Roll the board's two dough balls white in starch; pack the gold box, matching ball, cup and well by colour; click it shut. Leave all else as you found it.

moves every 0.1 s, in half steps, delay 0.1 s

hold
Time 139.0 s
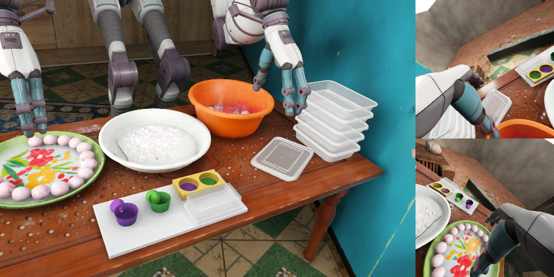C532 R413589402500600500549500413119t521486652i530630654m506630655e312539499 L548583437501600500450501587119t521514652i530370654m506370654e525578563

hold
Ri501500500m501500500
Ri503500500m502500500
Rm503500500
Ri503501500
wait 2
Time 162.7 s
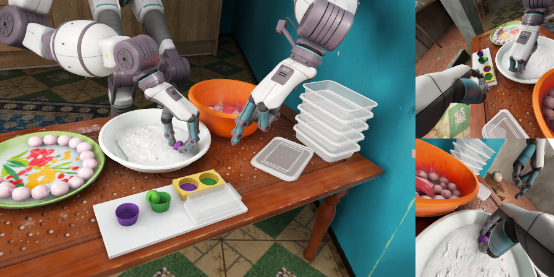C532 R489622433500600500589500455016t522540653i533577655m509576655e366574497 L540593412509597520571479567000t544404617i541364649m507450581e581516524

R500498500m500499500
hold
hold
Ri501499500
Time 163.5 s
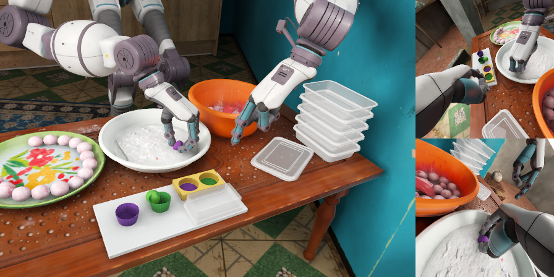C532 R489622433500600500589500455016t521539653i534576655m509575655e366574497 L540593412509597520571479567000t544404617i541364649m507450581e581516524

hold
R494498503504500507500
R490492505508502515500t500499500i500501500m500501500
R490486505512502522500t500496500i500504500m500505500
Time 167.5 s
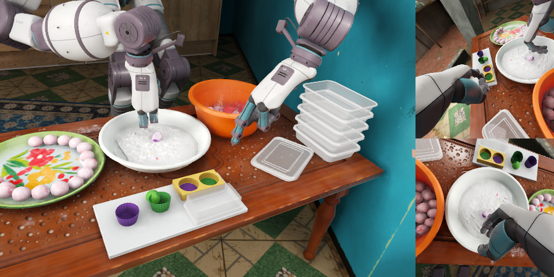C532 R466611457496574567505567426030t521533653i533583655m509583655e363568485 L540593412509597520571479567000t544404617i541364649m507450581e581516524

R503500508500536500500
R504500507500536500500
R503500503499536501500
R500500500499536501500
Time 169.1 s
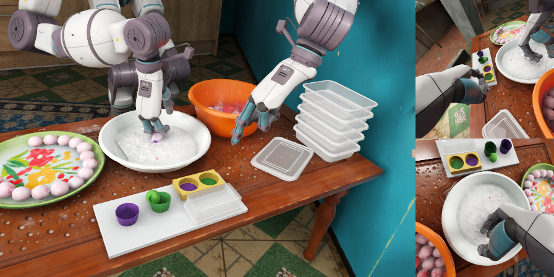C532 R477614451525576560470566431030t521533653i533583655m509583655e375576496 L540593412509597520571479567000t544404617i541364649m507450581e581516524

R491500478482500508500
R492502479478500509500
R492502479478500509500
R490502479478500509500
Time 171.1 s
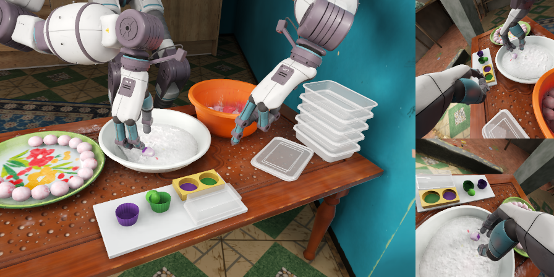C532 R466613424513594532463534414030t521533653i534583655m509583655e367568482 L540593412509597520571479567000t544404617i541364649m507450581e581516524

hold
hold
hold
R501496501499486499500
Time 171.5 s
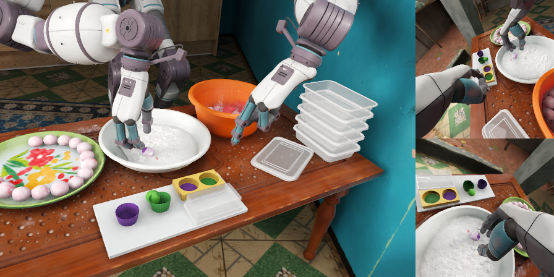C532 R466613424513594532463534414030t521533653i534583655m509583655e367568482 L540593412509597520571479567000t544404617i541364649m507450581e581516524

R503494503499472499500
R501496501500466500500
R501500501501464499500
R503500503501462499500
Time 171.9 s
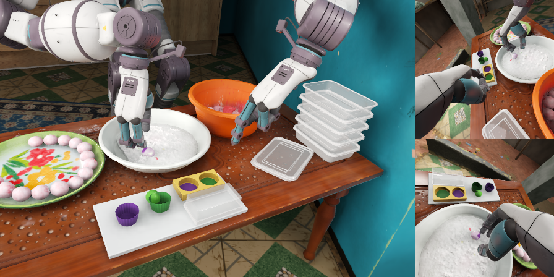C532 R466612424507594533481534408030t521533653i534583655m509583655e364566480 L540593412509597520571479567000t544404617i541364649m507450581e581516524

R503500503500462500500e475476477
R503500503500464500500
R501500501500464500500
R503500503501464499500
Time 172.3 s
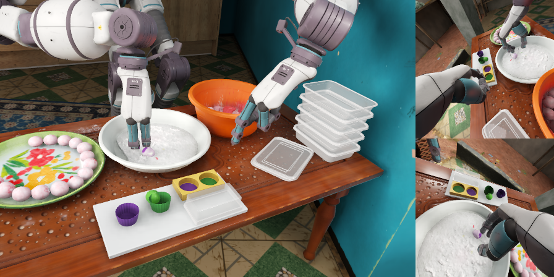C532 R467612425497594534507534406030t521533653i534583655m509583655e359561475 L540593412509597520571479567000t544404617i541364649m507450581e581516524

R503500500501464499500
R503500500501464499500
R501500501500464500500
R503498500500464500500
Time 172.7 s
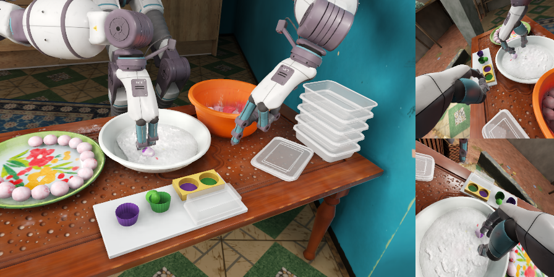C532 R467612425488594532533534412030t521533653i534583655m509583655e356557471 L540593412509597520571479567000t544404617i541364649m507450581e581516524

R503500500501464499500
R503500500501464499500
R504500498500464500500e489478476
R504500498500464500500
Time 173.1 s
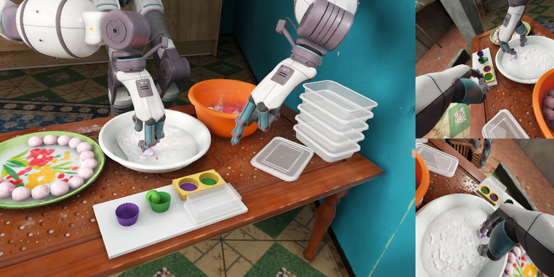C532 R467612425480594527556534424030t521533653i534583655m509583655e354554467 L540593412509597520571479567000t544404617i541364649m507450581e581516524

R504500498501464499500
R504498498501464499500
R504500498500464500500
R504500498500464500500
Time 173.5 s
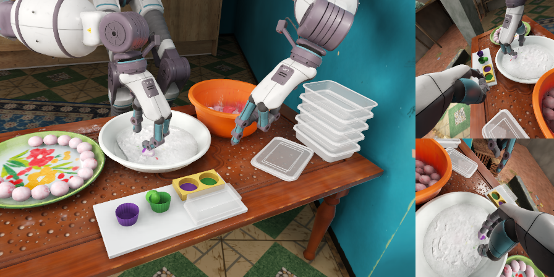C532 R468612424473594521574534442030t521533653i534583655m509583655e353550462 L540593412509597520571479567000t544404617i541364649m507450581e581516524

R506500500501462499500
R506498497501462499500
R506500497500464500500
R504502498500464500500
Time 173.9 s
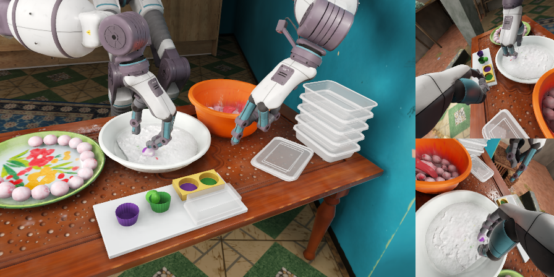C532 R469612424469594512587534465030t521533653i534583655m509583655e354546458 L540593412509597520571479567000t544404617i541364649m507450581e581516524

R507500498500464500500
R507500498500464500500
R507500498500464500500
R507506498501464501500
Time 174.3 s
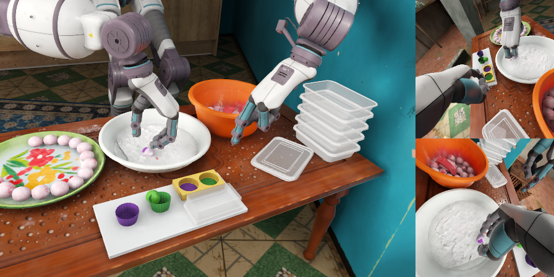C532 R470612423466594503594534490030t521533653i534583655m509583655e356544455 L540593412509597520571479567000t544404617i541364649m507450581e581516524

R506510497501466501500
R493518496501480499500
R480520498501492499500
R469510498
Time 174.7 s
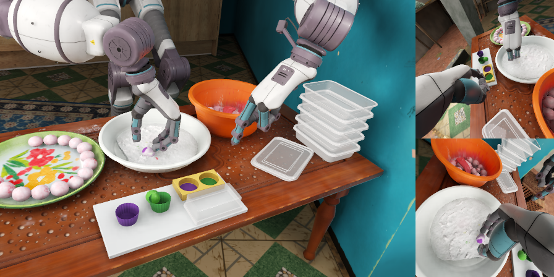C532 R469615422466594497594534509030t521533653i534583655m509583655e358543452 L540593412509597520571479567000t544404617i541364649m507450581e581516524

R466500498
R465498497500502503500
R465498497500502506500
R467498497499500510500
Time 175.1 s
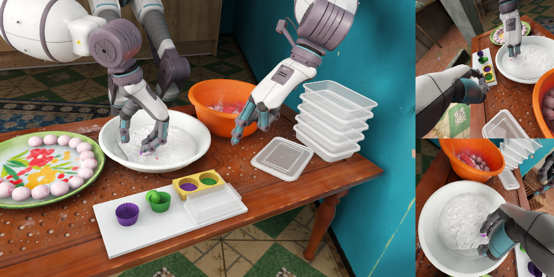C532 R462615421466594497593535509030t521533653i534583655m509583655e352541454 L540593412509597520571479567000t544404617i541364649m507450581e581516524

R470498497498500517500
R473498497499500521500e511488483
R476498496498500523500
R477496498498500523500
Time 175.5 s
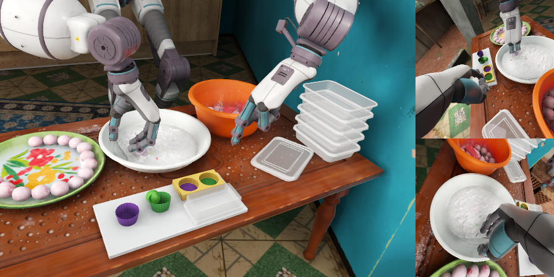C532 R455614420454589495588546508030t521533653i534583655m509583655e351538452 L540593412509597520571479567000t544404617i541364649m507450581e581516524

R482496499498500520500
R497500500500500506500
R513502501503500489500
R521502501501500479500
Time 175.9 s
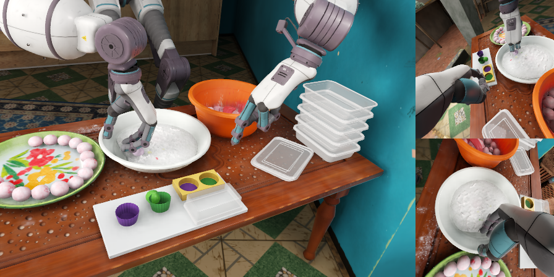C532 R453614420447585495584553508030t521533653i534583655m509583655e354538450 L540593412509597520571479567000t544404617i541364649m507450581e581516524

R524502504501500476500
R527504503502500477500
R528504502502500480500
R533504503501500487500
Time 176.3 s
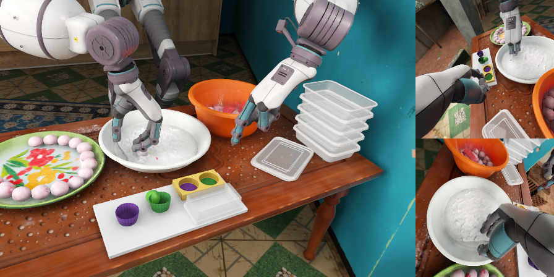C532 R459615421462592496592538508030t521533653i534583655m509583655e351539453 L540593412509597520571479567000t544404617i541364649m507450581e581516524

R535500503501500493500
R535502503
R534504502
R534502505
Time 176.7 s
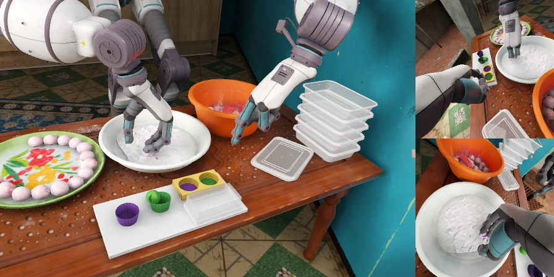C532 R466615422466594497594534509030t521533653i534583655m509583655e354541453 L540593412509597520571479567000t544404617i541364649m507450581e581516524

R533494503
R533488503
R531484502
R521486501
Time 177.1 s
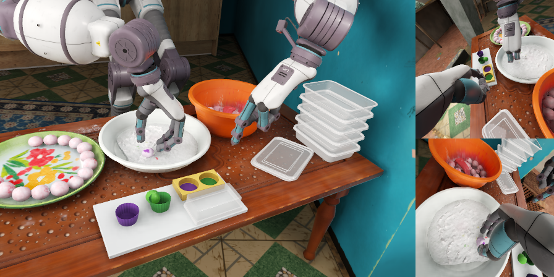C532 R473614422466594497594534509030t521533653i534583655m509583655e360544452 L540593412509597520571479567000t544404617i541364649m507450581e581516524

R511492503
R504498501
hold
hold
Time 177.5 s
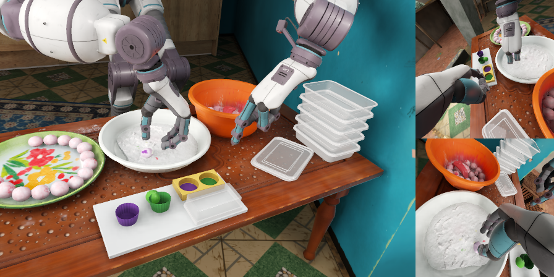C532 R476613423466594497594534509030t521533653i534583655m509583655e363544451 L540593412509597520571479567000t544404617i541364649m507450581e581516524

hold
R494500495496486504500
R490498488495472509500
R488498486493468510500
R488498486492468512500
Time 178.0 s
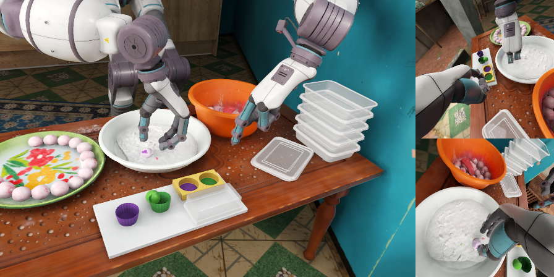C532 R474612421463592489590538520030t521533653i534583655m509583655e364543449 L540593412509597520571479567000t544404617i541364649m507450581e581516524

R487500488492468512500
R488498486493468513500
R487500488493468513500
R488498486492468512500
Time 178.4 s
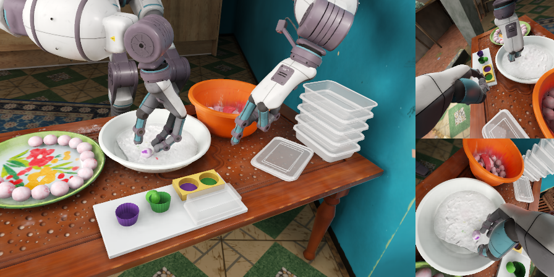C532 R472612417460588474580547538030t521533653i534583655m509583655e366540446 L540593412509597520571479567000t544404617i541364649m507450581e581516524

R487500488493468510500
R485498486495468511500
R485500486493466513500e507480481
R487500488492466512500
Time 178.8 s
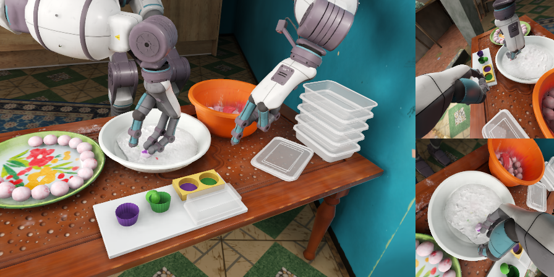C532 R469612414461583460564555553030t521533653i534583655m509583655e368537443 L540593412509597520571479567000t544404617i541364649m507450581e581516524

R487500488492468512500
R485498486492468512500
R485500486493468510500
R486502489495470511500
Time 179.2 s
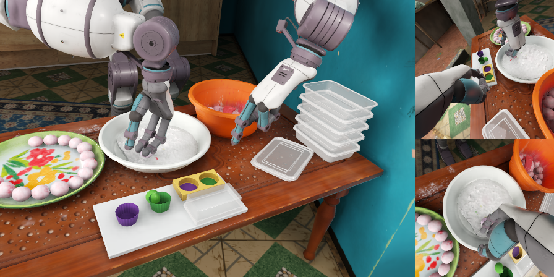C532 R466611410466577446544564563030t521533653i534583655m509583655e368533440 L540593412509597520571479567000t544404617i541364649m507450581e581516524

R490512496496482507500
R495522506
R502516518503500500500
R512502528508500497500
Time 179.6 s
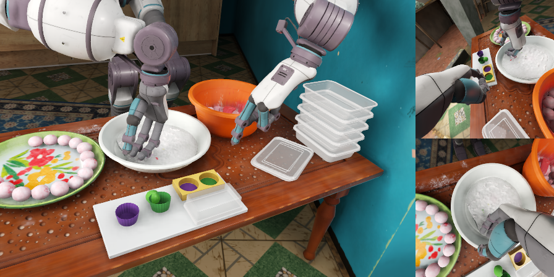C532 R464614410470575441535567566030t521533653i534583655m509583655e368532439 L540593412509597520571479567000t544404617i541364649m507450581e581516524

R515496528513500493500
R512498522518500490500
R509502520521500490500
R510504518521500490500
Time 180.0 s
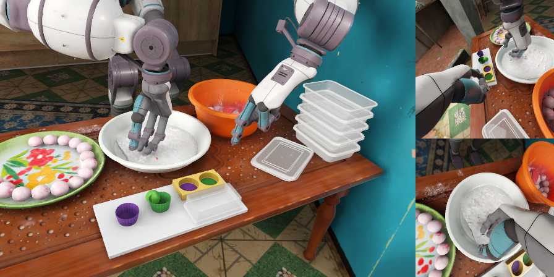C532 R467614416474582449538557573030t521533653i534583655m509583655e368534440 L540593412509597520571479567000t544404617i541364649m507450581e581516524

R510504521521500490500
R512504522521500490500
R513502524521500490500
R512502525517500491500
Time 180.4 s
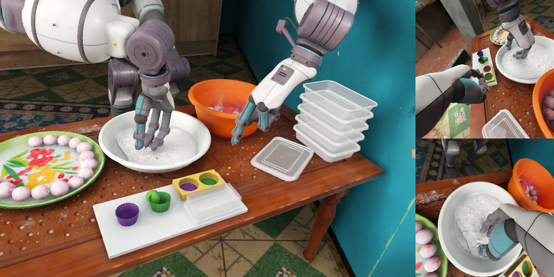C532 R470615421481591462542542580030t521533653i534583655m509583655e367535442 L540593412509597520571479567000t544404617i541364649m507450581e581516524

R512502528511500494500
R515502531507500496500
R518502531
R518502531
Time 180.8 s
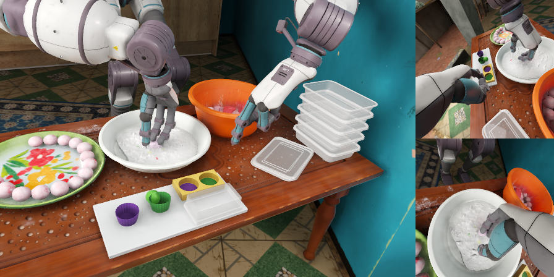C532 R473616428485594470543534583030t521533653i534583655m509583655e367537443 L540593412509597520571479567000t544404617i541364649m507450581e581516524

R518498531
R516494529i499500500
R514488529
R512484528
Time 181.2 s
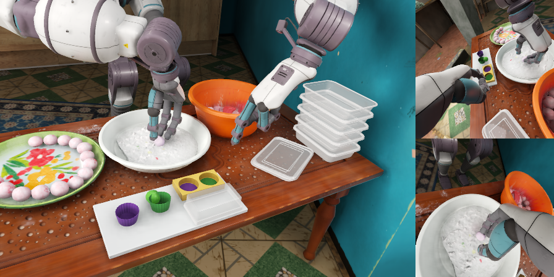C532 R477615434485594469543534583030t521533653i534583655m509583655e369539444 L540593412509597520571479567000t544404617i541364649m507450581e581516524

R509488520
R505494510e505496494
R503498503
Ri501500500
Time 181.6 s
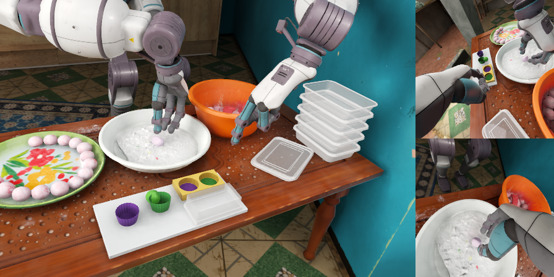C532 R478613438485594469543534583030t521533653i533583655m509583655e370539444 L540593412509597520571479567000t544404617i541364649m507450581e581516524

hold
hold
R493506493511500494500t500497500i500503500m500503500
R487516488521500490500t500493500i500507500m500507500
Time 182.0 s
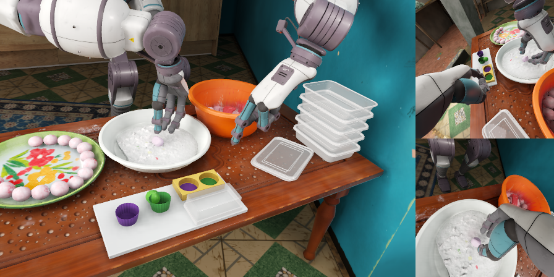C532 R478613438485594470543533584030t521533653i534583655m509583655e370538443 L540593412509597520571479567000t544404617i541364649m507450581e581516524

R484522485525500488500t500492500i500508500m500508500
R485522486526500487500
R488524489527500487500
R494522492525500488500
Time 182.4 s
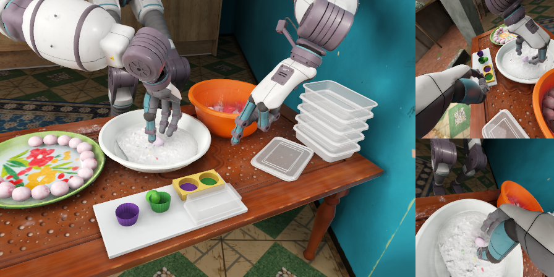C532 R476617435494599489546512588046t521525653i534591655m509591655e366539445 L540593412509597520571479567000t544404617i541364649m507450581e581516524

R497520497517500491500
R499516499507500496500
R499510499504500498500
hold
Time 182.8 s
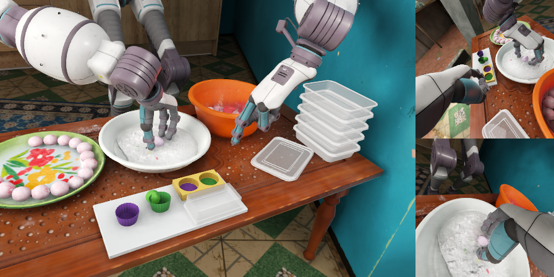C532 R475621435500600500546500589047t521525653i534592655m509592655e366542447 L540593412509597520571479567000t544404617i541364649m507450581e581516524

hold
hold
hold
hold
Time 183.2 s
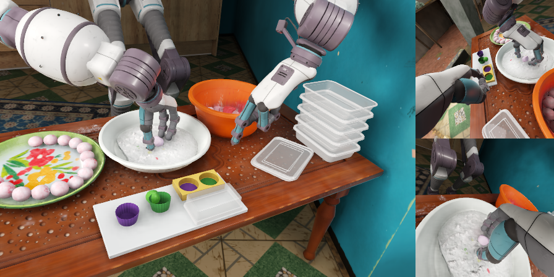C532 R475621435500600501546500589047t521525653i534592655m509592655e366542447 L540593412509597520571479567000t544404617i541364649m507450581e581516524

hold
hold
hold
Rt500504500i500497500m500497500
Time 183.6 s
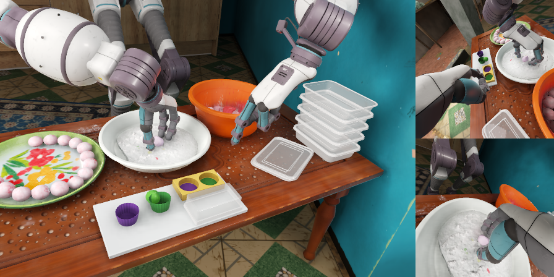C532 R475621435500600500546500589047t521525653i534592655m509592655e366542447 L540593412509597520571479567000t544404617i541364649m507450581e581516524

R500500497497500500500t500507500i500493500m500493500
Rt500510500i500491500m500490500
R499500499t500511500i500489500m500489500
Rt500505500i500494500m500494500
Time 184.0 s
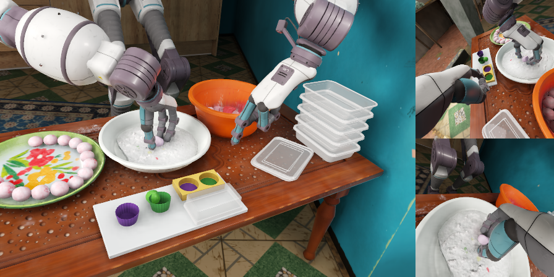C532 R475621435500600499546501589031t521533653i534584655m509583655e366542447 L540593412509597520571479567000t544404617i541364649m507450581e581516524

Rt500503500i500494500m500495500
Rt500499500i500499500m500499500
Rt500501499i499498499m500498499
Rt500502499i499498499m500498499
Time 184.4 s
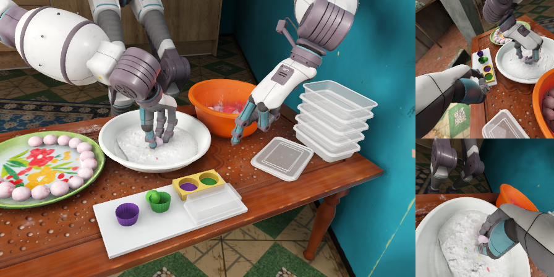C532 R475621435500600499546501589021t521536653i534578655m509578655e366542447 L540593412509597520571479567000t544404617i541364649m507450581e581516524

hold
hold
hold
R500482500
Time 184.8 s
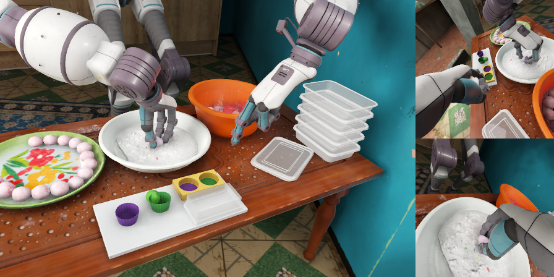C532 R475621435500600499546501589019t521537653i533577654m509576654e366542447 L540593412509597520571479567000t544404617i541364649m507450581e581516524

R500462500500502500500
R500442494500512500500
R500434489500524500500
R498444462501532499500
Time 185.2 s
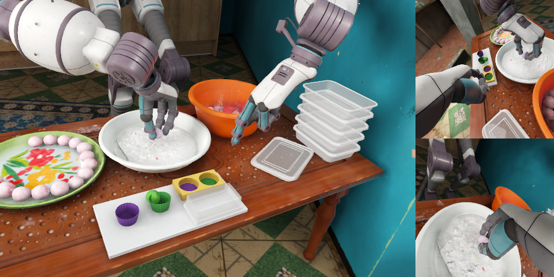C532 R475612434500600499551501586018t521538653i533577654m509576654e363539446 L540593412509597520571479567000t544404617i541364649m507450581e581516524

R494464434501536499500e477476492
R493486417501538499500
R492498410500538500500
R492504410500536500500
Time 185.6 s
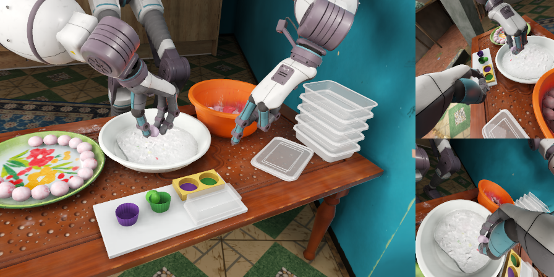C532 R474606420500600500573500569018t521538653i533576654m509576654e359535445 L540593412509597520571479567000t544404617i541364649m507450581e581516524

R493502408500536500500
R493504411499536499500
R492504410499538499500
R492504410497538500500
